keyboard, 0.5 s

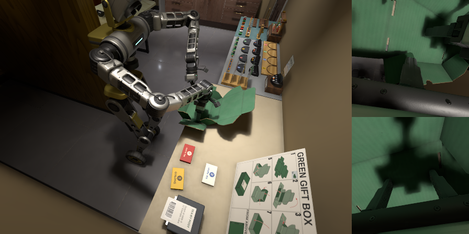R 161 740 623, 0 100 0, -36 0 -93, 75. L 124 690 755, 12 86 -50, -29 -45 -84, 0. Base. Camera 1574, 1 78 63, 100 -2 0

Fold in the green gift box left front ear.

R> x1 L> d16 r30 w20 i2 l1
